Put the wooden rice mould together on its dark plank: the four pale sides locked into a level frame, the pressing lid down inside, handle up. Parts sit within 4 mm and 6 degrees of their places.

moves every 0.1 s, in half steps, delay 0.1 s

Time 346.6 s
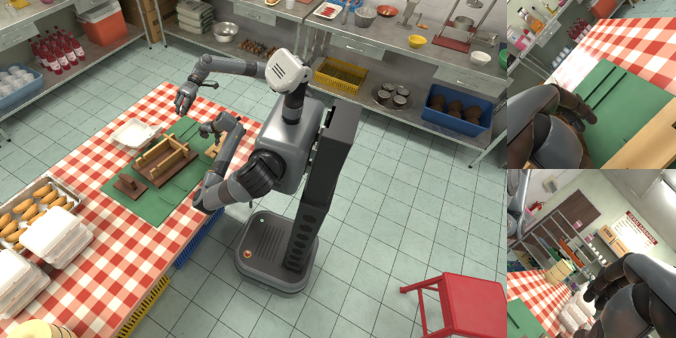C553 R426722492464576447483438423034t517521623i526572625m506572624r487540566e532709548 L452766492490599496578505437064t517493624i527413625m506413624r487460566e461742392

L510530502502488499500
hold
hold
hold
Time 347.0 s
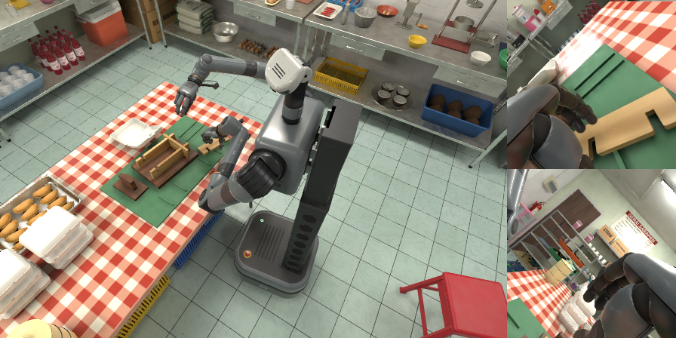C553 R426722492463576447483438423034t517521623i526572625m506572624r487540566e532710548 L455773493492600496584504446064t517493624i527413625m506413624r487460566e465744394

R483490499496504498500e486492499 L486498499499506498500
R465478499492508494500 L470498500497514497500
R449466500489512491500 L455498497497522497500
R441462499488514489500 L448498498497524497500
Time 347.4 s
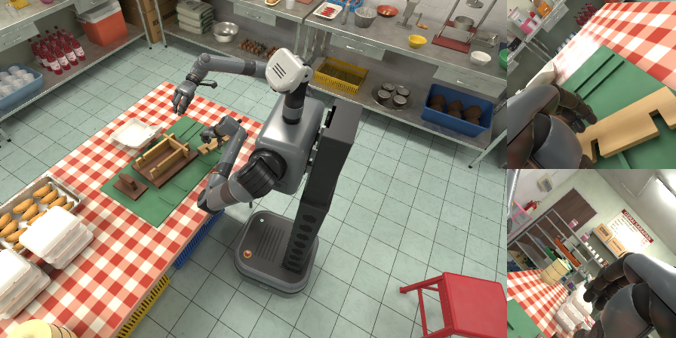C553 R421719492464575445478436427034t517521623i526572625m506572624r487540566e527708547 L451773493493600495580502440064t517493624i527413625m506413624r487460566e462742391

R445466498489514491500 L452498497499522498500
R456472499491512492500 L463498498499518498500
R477484501 L482498500
L494500500500504500500
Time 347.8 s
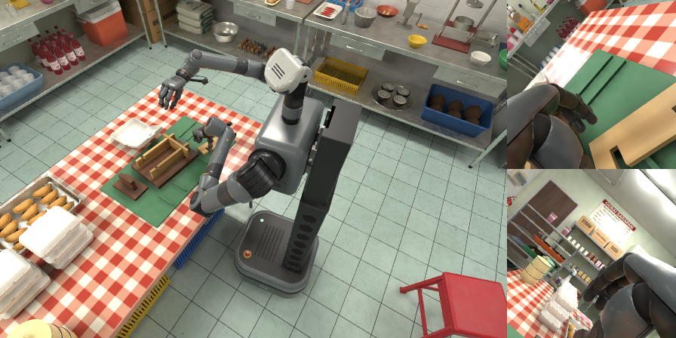C553 R411712492464573442468432434034t517521623i526572625m506572624r487540566e520706545 L442773492494600494570500429064t517493624i527413625m506413624r487460566e458740388

L501500502
hold
R500496503 L500502500
R492486518 L499512498
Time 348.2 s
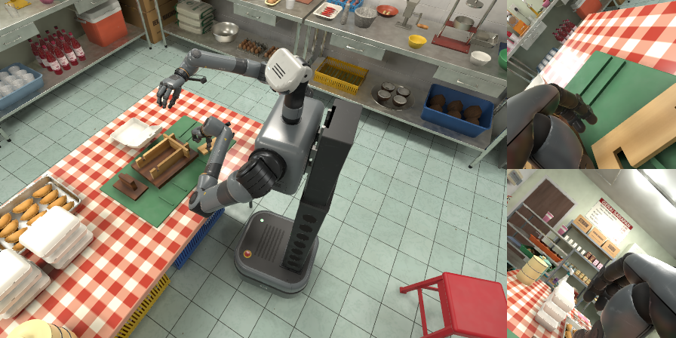C553 R411712492463573442468432434034t517521623i526572625m506572624r487540566e520707545 L442773493494600494570500428064t517493624i527413625m506413624r487460566e458740388

R482474534 L500524497
R479470540 L500532497
R479472537e479478497 L499536498
R487482522 L499530498
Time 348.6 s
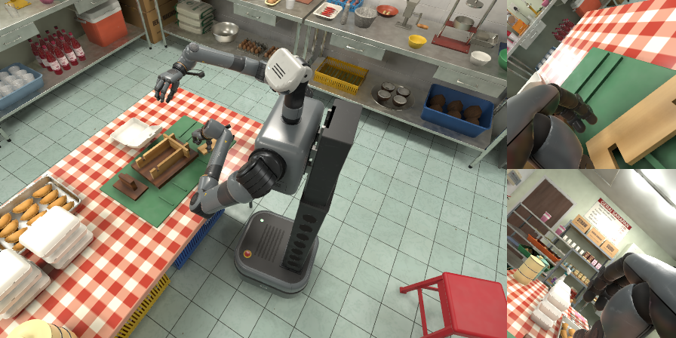C553 R407707499463573442468432434034t517521623i526572625m506572624r487540566e516703545 L441778492494600494570500428064t517493624i527413625m506413624r487460566e459741387

R495490510 L499524498t500498500i500502500m500503500
R500498503 L499514498t500496500i500504500m500505500
L500508500m500505500
R500500500 Lt500496500i500504500m500505500
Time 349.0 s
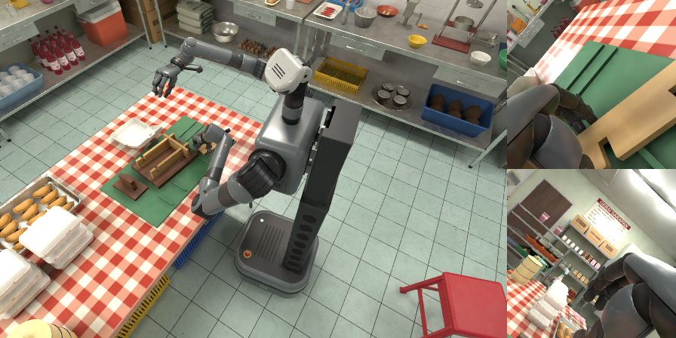C553 R406705501463573442468432434034t517521623i526572625m506572624r487540566e515702545 L441783492494600494570500428058t517491624i527416625m506417624r487460566e460742387

Lt500496500i500504500m500505500
Li500505500m500500501
Lt500501500i500505500m500499500
Lt500489499i500505499m500506499r500500499
Lt501475496i499510498m500513497r500500497
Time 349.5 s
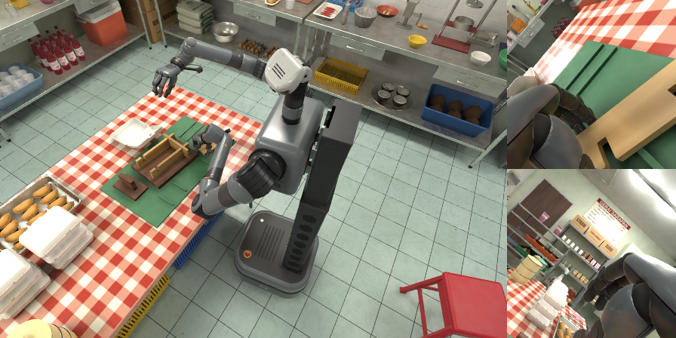C553 R406705501463573443468432434034t517521623i526572625m506572624r487540566e515702545 L441783492494600494570500428054t517490624i527420625m506419625r487460566e460742387

L502496499t503464492i499515498m500516496
L502490499i499516498r500500497e493494498
L499476498t503465491i499519497m500519495r500500497e489492499
L497460497503500500500r500500497e487492498
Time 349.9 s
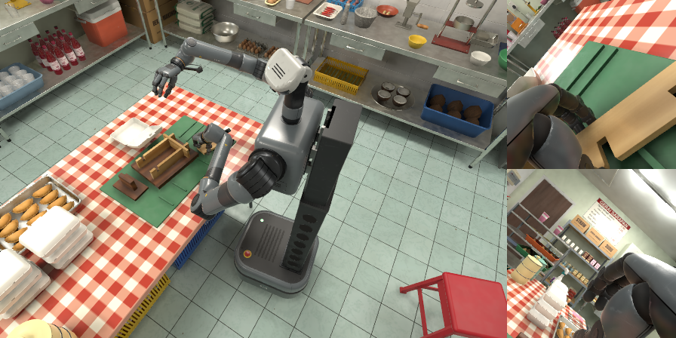C553 R406705501463573443468432434034t517521623i526572625m506572624r487540566e515702545 L441782492494600494570500428050t517487624i527420625m506421624r487460563e459741387

L491438492507502499500r500500497
L484420488511506498500
L474406480517510495500r500499497
L468402475522514494500
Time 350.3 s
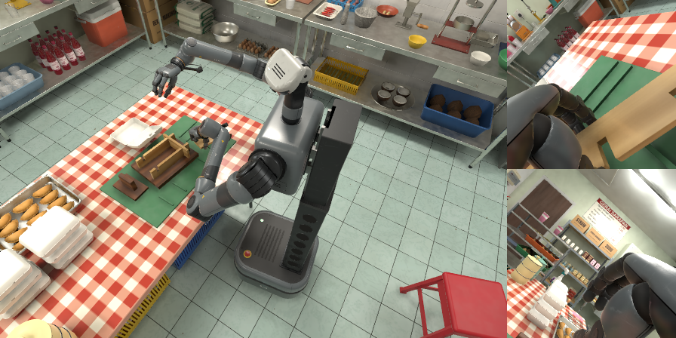C553 R406705501463573442468432434034t517521623i526572625m506572624r487540566e515702545 L439767490495600501568504426050t516487623i526421625m506421624r487460559e456739384

L464400471523514493500
L464398471525514492500t504465491r500499499e479474449
L465398472526516493500
L462398472524516494500
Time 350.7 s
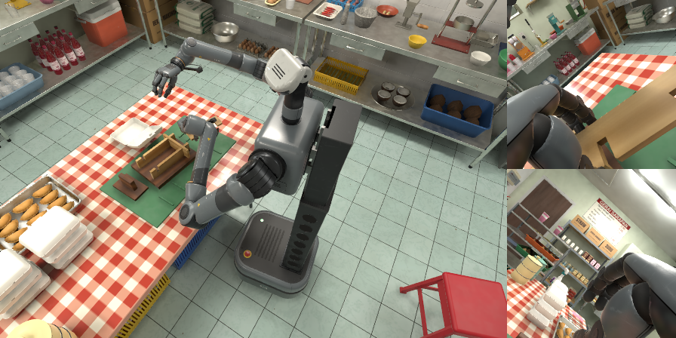C553 R406705501463573442468432434034t517521623i526572625m506572624r487540566e515702545 L431746485501598519560515421050t516487623i526421625m506421624r487458557e452735373

L461408471526514493500
L461422471527514492500
L457454469527516492500
L454486466530518492500
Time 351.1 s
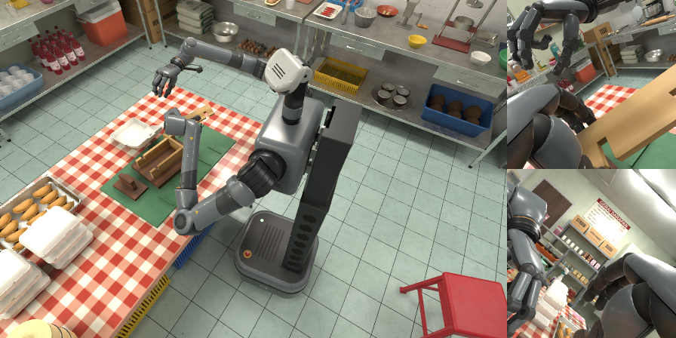C553 R406705501463573442468432434034t517521623i526572625m506572624r487540566e515702545 L422727479510592539550529418050t516487623i526421625m506421624r487458557e450730362

L448510463532518491500
L448522463532518491500
L447528464532518491500
L451528466532518491500
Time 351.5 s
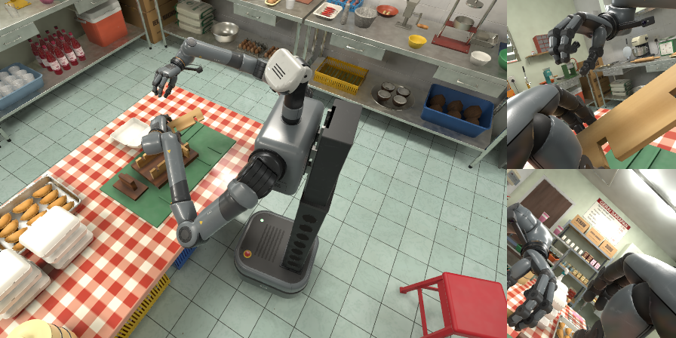C553 R406705501463573443468432434034t517521623i526572625m506572624r487540566e515702545 L413729473521581554542543420050t516487623i526421625m506421624r487458557e454731354

R502502499 L458522470529514493500
R505506493 L470516478522512494500
R513516478 L485508489
R521528460 Lt505465491r500499499
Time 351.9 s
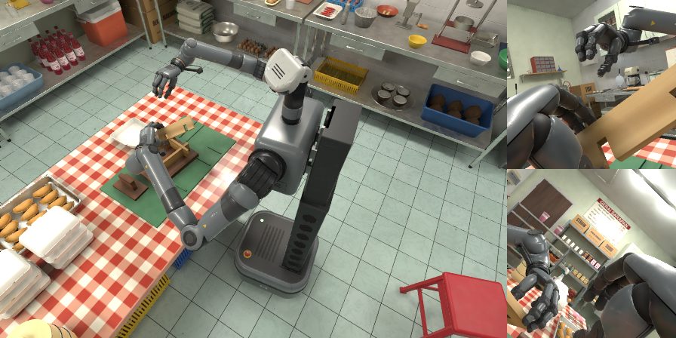C553 R406706500463573443468432434034t517521623i526572625m506572624r487540566e515703545 L405733467531569566536555425050t516487623i526421625m506421624r487458557e457734354

R529542442 L503500500500500500500
R535550431
R532546437
R524536452e520510504
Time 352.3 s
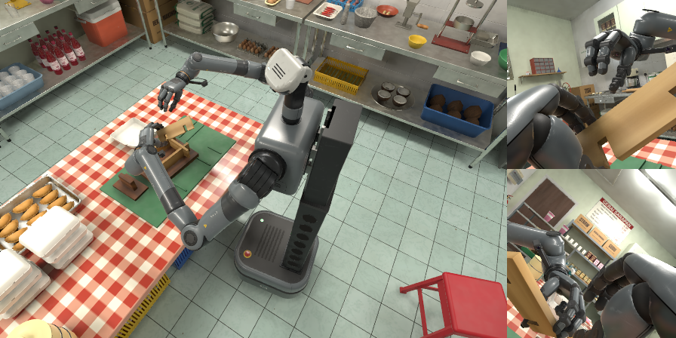C553 R413716486463573443468432434034t517521623i526572625m506572624r487540566e522709546 L405733467531569566536556425050t517487624i526421625m506421624r486457556e457735355

R513520472
R505506490
hold
hold
R503506492497498500500
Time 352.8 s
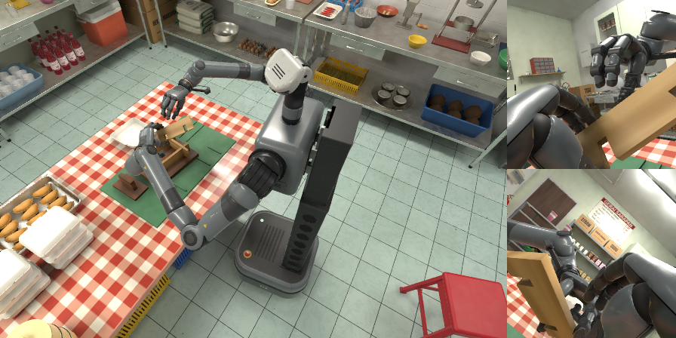C553 R415719483463573443468432434034t517521623i526572625m506572624r487540566e524709546 L405733467531569566536555425050t517487624i526421625m506421624r486457556e457735355

R504512483494496502500t500502500i500497500m500498500
R504520475t500503500i500498500m500499500
R506524471497498503500t501513498i500494499m500494499r500500498
R506524471t500502500i500498500m500497500r500500501
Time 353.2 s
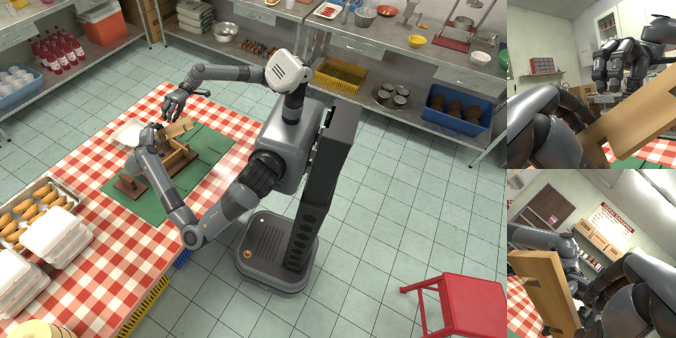C553 R416722479463571440470430435030t517524623i526570625m506571624r487540566e523713544 L405733467531569566536555425050t517487624i526421625m506421624r486457556e457735355

R503522476t500507498i500495499m500496499r500500499
R501514486t499497501i500500501m500500501r500500501
R502506493t500501501i500497501m500497501
Rt500500501i500497500m500497501
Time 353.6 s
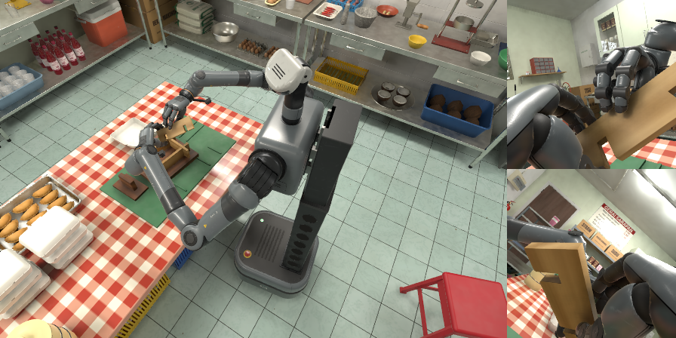C553 R416726474463571439471429436022t517529623i525567625m506567624r487540566e523715543 L405733467531569566536555425050t517487624i526421625m506421624r486457556e457735355

Rt500503500i499494499m500495500
Rt500504500i499494500m500495500
Rt500504500m500495500
Rt500504500i500495500m500495500
